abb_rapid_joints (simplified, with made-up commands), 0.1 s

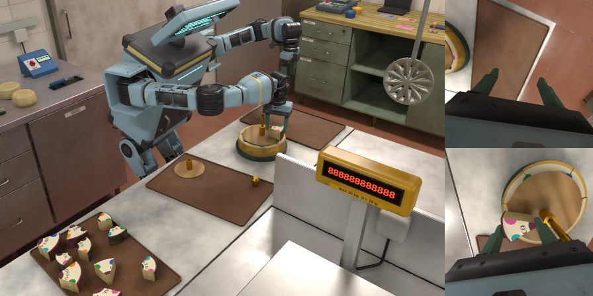R joints 116 -4 -92 64 94 -89 -33, 524 73 109, 1 -1 -100, -98 -19 0, 63. L joints 125 71 -85 110 101 -105 40, 427 384 212, 0 0 -100, 1 100 0, 81. Torso joints 444. Base. Camera 1150 -1347 1003, -45 71 -54, 85 53 -1
T_ROB_R: MoveAbsJ [115.7,-3.9,-92.2,64.4,93.8,-89.5,-32.6], v10, fine, tool0;
T_ROB_R: g_MoveTo 63.4;
T_ROB_L: MoveAbsJ [125.5,70.7,-84.7,110.1,100.8,-105.0,40.3], v10, fine, tool0;
T_ROB_L: g_MoveTo 81.4;
Set_torso [444.1];
Set_base [0.0,0.0,0.0];

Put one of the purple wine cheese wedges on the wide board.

T_ROB_R: MoveAbsJ [115.4,-3.6,-92.4,65.1,93.2,-88.8,-32.1], v40, fine, tool0;
T_ROB_R: g_MoveTo 78.4;
Set_base [0.0,-0.1,0.0];
